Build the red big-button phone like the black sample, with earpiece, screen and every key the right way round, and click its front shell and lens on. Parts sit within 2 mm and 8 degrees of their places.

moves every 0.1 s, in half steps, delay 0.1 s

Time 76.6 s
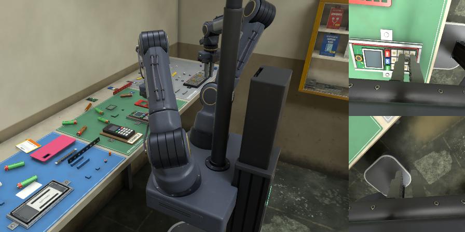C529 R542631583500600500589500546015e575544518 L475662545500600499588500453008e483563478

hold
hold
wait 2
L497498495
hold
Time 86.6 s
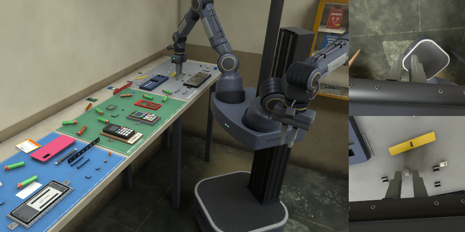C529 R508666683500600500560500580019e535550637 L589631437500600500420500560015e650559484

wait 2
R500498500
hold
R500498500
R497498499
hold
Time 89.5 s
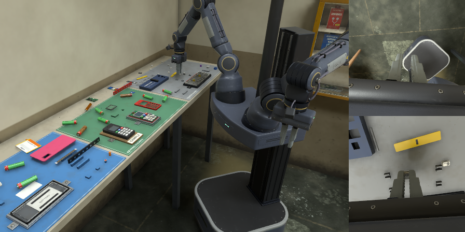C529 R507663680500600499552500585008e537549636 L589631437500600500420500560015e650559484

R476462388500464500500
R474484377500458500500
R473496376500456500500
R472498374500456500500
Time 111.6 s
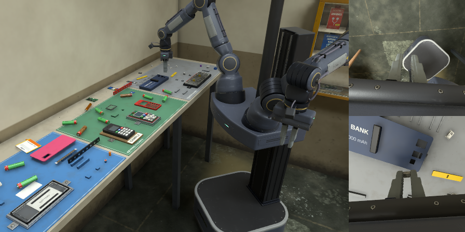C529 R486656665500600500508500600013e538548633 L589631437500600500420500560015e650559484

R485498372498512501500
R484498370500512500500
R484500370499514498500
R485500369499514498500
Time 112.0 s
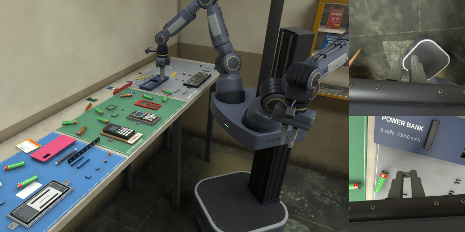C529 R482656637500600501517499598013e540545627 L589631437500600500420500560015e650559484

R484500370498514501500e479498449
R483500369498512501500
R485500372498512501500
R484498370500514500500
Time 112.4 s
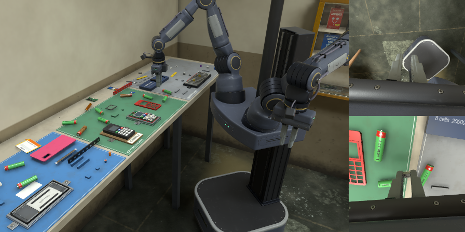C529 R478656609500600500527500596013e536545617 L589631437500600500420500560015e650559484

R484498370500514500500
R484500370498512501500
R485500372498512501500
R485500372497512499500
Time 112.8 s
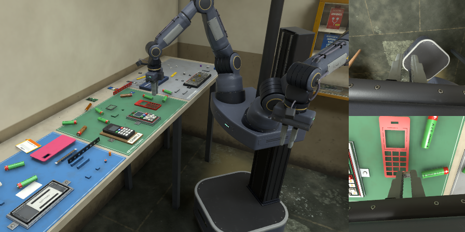C529 R474656581500600501536499593013e531547602 L589631437500600500420500560015e650559484

R484502375497512499500
R485510379498512501500
R488520394500508500500
R492526428500504500500
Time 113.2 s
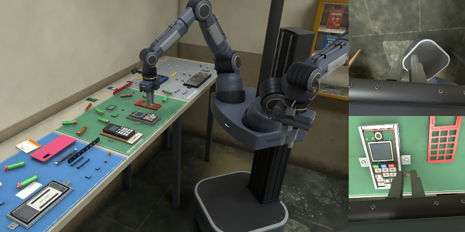C529 R471657553500600500544500590013e526553585 L589631437500600500420500560015e650559484

R497528463498502501500
R499520491
R499508503
hold
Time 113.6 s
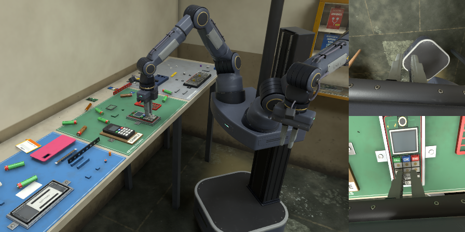C529 R470663543500600500546500589013e524558577 L589631437500600500420500560015e650559484

hold
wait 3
R502498506
hold
hold
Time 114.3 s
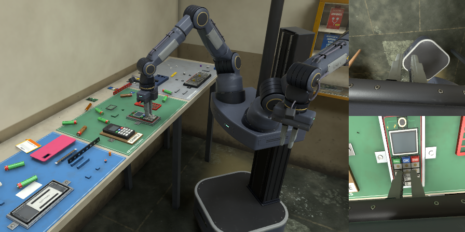C529 R470663543500600500546500589013e523558577 L589631437500600500420500560015e650559484

R502500503
hold
R502500503
R501504502
R501508502
R501508502
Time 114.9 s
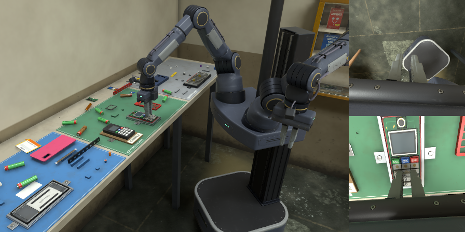C529 R470663543500600500546500589013e523558577 L589631437500600500420500560015e650559484

R502506503
hold
hold
hold
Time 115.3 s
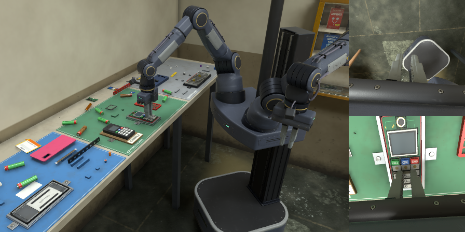C529 R470665543500600500546500589013e523559576 L589631437500600500420500560015e650559484

R501498502500500500510
hold
hold
hold
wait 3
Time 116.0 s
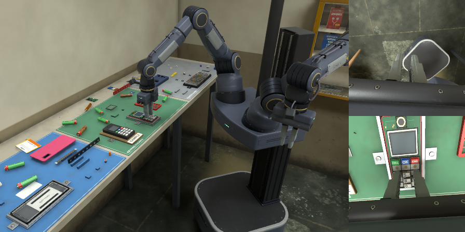C529 R470665543500600500546500589023e523559576 L589631437500600500420500560015e650559484

R502482506
R503466515
R507458553500506500500
R510462595500512500500
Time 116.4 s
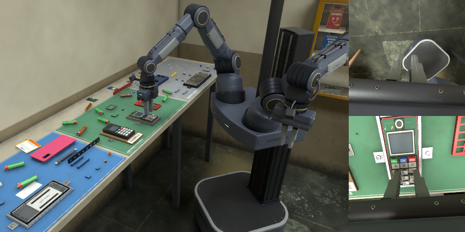C529 R470660545500600500547500589023e524557578 L589631437500600500420500560015e650559484

R512474623500516500500
R515488631500520500500
R515496638500522500500
R515498635500522500500
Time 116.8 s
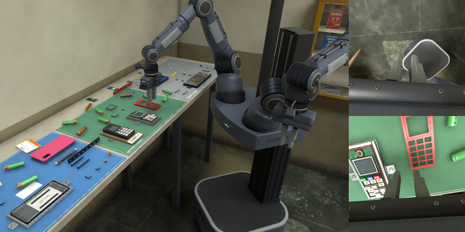C529 R473656571500600500558500582023e529549592 L589631437500600500420500560015e650559484

R515500638500524500500
R514500636500522500500
R514500633502522499500
R515498635502522499500
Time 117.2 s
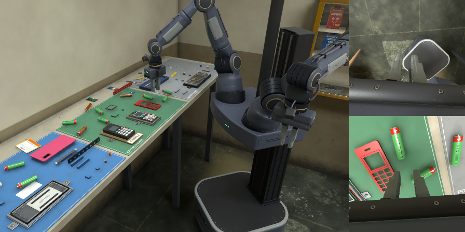C529 R475656600500600500571501571023e533546607 L589631437500600500420500560015e650559484

R514498633500522500500
R514500633500522500500
R514500636502524499500
R512498635502524499500
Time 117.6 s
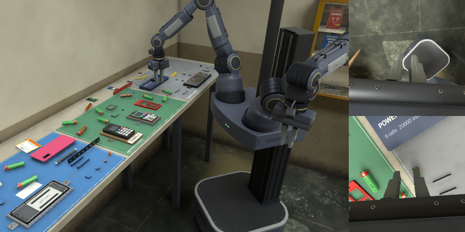C529 R479656628500600499581500558023e536545619 L589631437500600500420500560015e650559484

R514498636501522502500
R514500636501522502500
R514500633500522500500
R514500633500522500500
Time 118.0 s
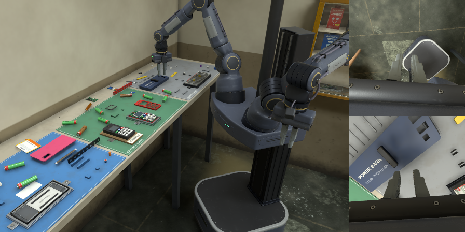C529 R481656657500600500590500544023e534547626 L589631437500600500420500560015e650559484

R515498635501524502500
R515500635502524499500
R514500633502522499500
R513500632501522502500
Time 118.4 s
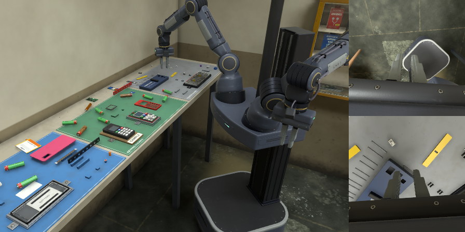C529 R485656686501600500596500527023e527554634 L589631437500600500420499560015e650559484

R513498632501522502500
R514500633500522500500
R515504635500522500500
R515510631501522502500
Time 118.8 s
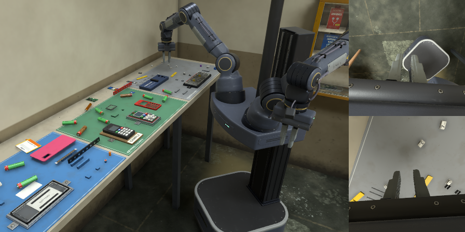C529 R487656715500600499599500512023e520566647 L589631437500600500420500560015e650559484

R513524615503518501500
R510540593503514501500
R504542555
R503536525
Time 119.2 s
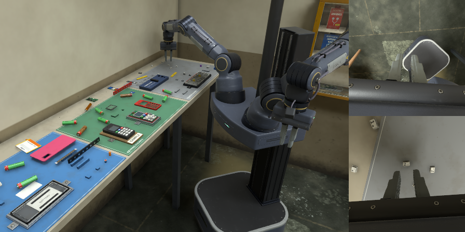C529 R490663737500600500600500499023e518586665 L589631437500600500420500560015e650559484

R499518503
hold
R499498498
R500498500
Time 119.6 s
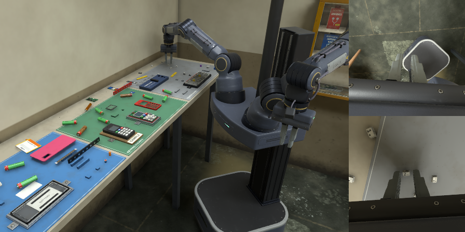C529 R490666738500600500600500499023e519591668 L589631437500600500420500560015e650559484

R500500500500502500500
R501504497500504500500
R501512494500506500500
R499514496
R501512497
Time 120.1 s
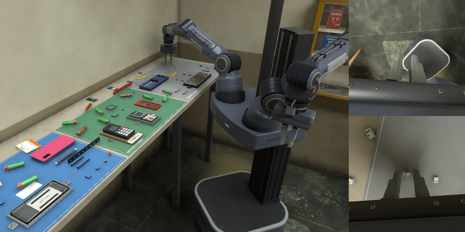C529 R490668738500600500600500497023e518591667 L589631437500600500420500560015e650559484

R501506497
hold
hold
hold
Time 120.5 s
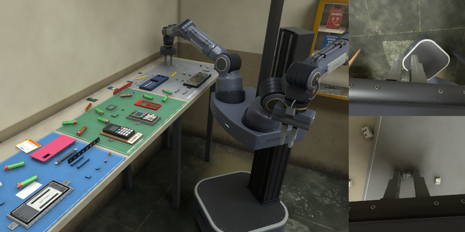C529 R490670738500600500600500496023e518592667 L589631437500600500420500560015e650559484

hold
hold
R501498497
hold
R501498497
hold
hold
R502498499500500500489
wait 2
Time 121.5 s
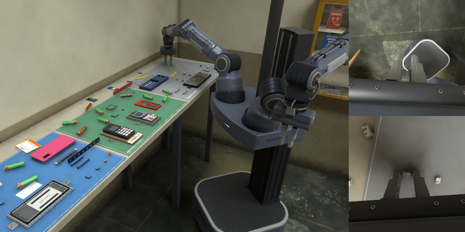C529 R489670737500600500600500496023e518591667 L589631437500600500420500560015e650559484

hold
R502496499500500500497
R501482497
R500462493
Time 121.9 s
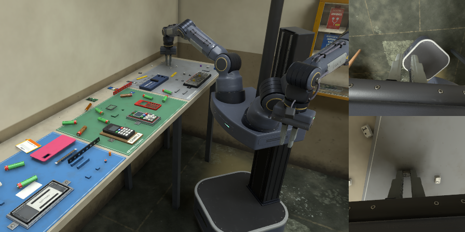C529 R490670737500600500600500496013e518591667 L589631437500600500420500560015e650559484

R497442463500494500496e494448460
R492434425500488500508
R490448393500484500500
R488472373500480500500
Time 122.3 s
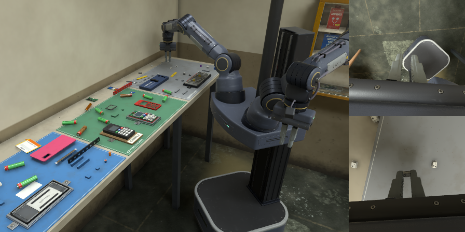C529 R488659730500600500600500500013e517581659 L589631437500600500420500560015e650559484

R488490365499478498500
R488496365499476498500
R488500365499476498500
R487500368500478500500
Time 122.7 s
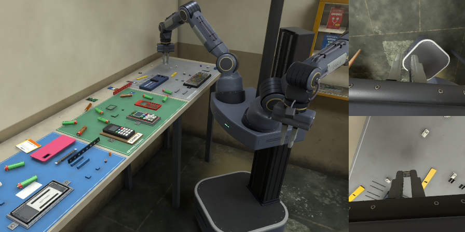C529 R485656702500600501599500517013e521562641 L589631437500600500420500560015e650559484

R488500365498478501500
R486498364497476499500
R486498367499476498500
R486498367500478500500
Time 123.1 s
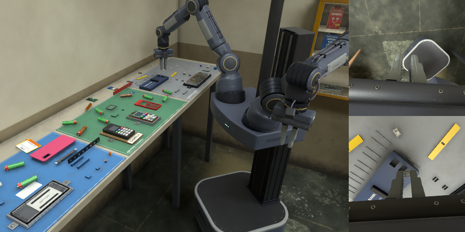C529 R482656674500600500594500533013e529551630 L589631437500600500420500560015e650559484

R487500368500478500500
R486500367499476498500
R485500369499476498500
R485500365498476501500
